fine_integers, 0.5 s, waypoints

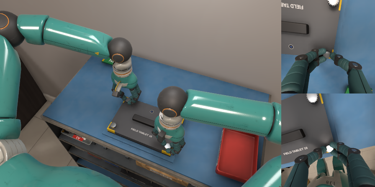R 357 -99 52, 0 0 -100, -24 -97 0, 8, tips 0 -12 145, 12 12 146, -12 13 147. L 473 99 52, 1 0 -100, -5 100 0, 8, tips 0 12 145, 12 -13 146, -12 -12 146. Base. Camera 64 -163 700, 55 27 -79, 41 -91 -4
35733,-9880,5175,31144,-3798,-8,757,0,-1228,14472,1151,1184,14622,-1152,1294,14671,47347,9858,5173,-849,31309,-73,770,0,1247,14456,1151,-1304,14616,-1151,-1164,14580,0,0,0

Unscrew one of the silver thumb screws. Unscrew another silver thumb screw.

35868,-9888,5242,29379,-10962,-41,1439,0,-1647,14515,1151,1577,14677,-1152,1721,14734,47354,9783,5215,6556,30637,21,1481,0,1715,14498,1152,-1674,14653,-1151,-1612,14618,5,8,3
